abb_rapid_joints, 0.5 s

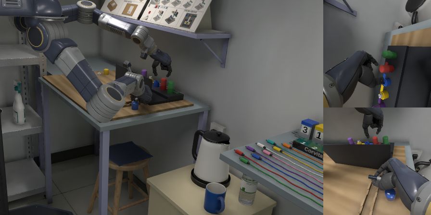R joints 57 54 -100 97 59 -31 52, 503 -40 882, -5 71 -71, 100 8 1, 3, tips 15 35 125, 15 62 125, 6 43 74, -10 40 66, -21 39 60. L joints 8 95 -108 60 63 -51 27, 687 42 964, 24 37 -90, -84 54 0, 26, tips 15 -18 124, 15 -75 125, 7 -43 70, -10 -41 62, -21 -40 56. Torso joints 577. Base. Camera -172 -1325 1368, 51 79 -34, 85 -51 8
T_ROB_R: MoveAbsJ [57.4,54.0,-99.6,97.5,58.6,-30.7,51.7], vmax, fine, tool0;
T_ROB_R: g_MoveTo 2.5;
T_ROB_R: Set_thumb [15.2,35.3,124.7];
T_ROB_R: Set_index [15.3,62.3,125.5];
T_ROB_R: Set_middle [6.0,43.3,74.3];
T_ROB_R: Set_ring [-9.7,40.3,65.7];
T_ROB_R: Set_little [-21.5,39.4,59.6];
T_ROB_L: MoveAbsJ [8.5,95.3,-108.3,60.4,62.9,-51.3,27.3], vmax, fine, tool0;
T_ROB_L: g_MoveTo 26.1;
T_ROB_L: Set_thumb [14.7,-18.1,124.3];
T_ROB_L: Set_index [15.3,-75.2,125.4];
T_ROB_L: Set_middle [6.7,-43.2,69.9];
T_ROB_L: Set_ring [-9.7,-41.1,61.8];
T_ROB_L: Set_little [-21.5,-39.6,55.5];
Set_torso [576.8];
Set_base [0.0,0.0,0.0];

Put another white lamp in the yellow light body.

T_ROB_R: MoveAbsJ [50.0,66.3,-88.0,103.6,61.0,-43.3,60.2], vmax, fine, tool0;
T_ROB_R: g_MoveTo 0.0;
T_ROB_R: Set_thumb [16.2,42.4,121.7];
T_ROB_R: Set_index [16.5,54.2,122.6];
T_ROB_R: Set_middle [6.1,43.5,68.8];
T_ROB_R: Set_ring [-9.6,40.3,60.9];
T_ROB_R: Set_little [-20.7,39.4,55.4];
T_ROB_L: MoveAbsJ [29.9,97.8,-109.7,80.1,59.0,-46.4,29.0], vmax, fine, tool0;
T_ROB_L: g_MoveTo 26.8;
T_ROB_L: Set_thumb [14.8,-17.6,124.3];
T_ROB_L: Set_index [15.3,-75.4,125.4];
T_ROB_L: Set_middle [6.7,-43.7,73.6];
T_ROB_L: Set_ring [-9.7,-40.9,65.0];
T_ROB_L: Set_little [-20.7,-38.7,59.8];
